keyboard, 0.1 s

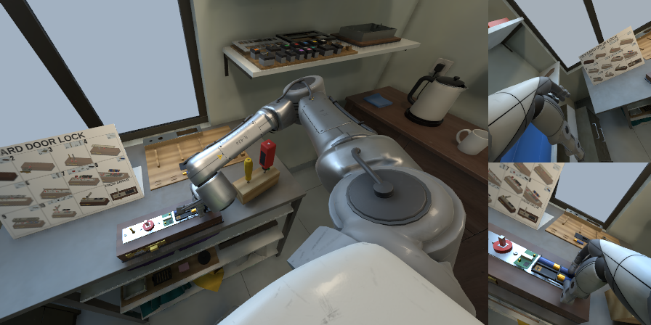R -156 577 345, -18 98 -8, -39 0 92, 6, tips 17 35 122, 18 67 124, 7 47 77, -11 44 69. L -619 195 -129, 0 100 0, 63 0 -78, 104, tips 9 10 133, 25 -112 135, 7 -113 135, -11 -113 131. Base. Head -39 46. Camera 661, 0 72 70, 100 0 0

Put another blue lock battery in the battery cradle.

R> a1 r1 w6 middle -1 0 1 ring 0 0 2
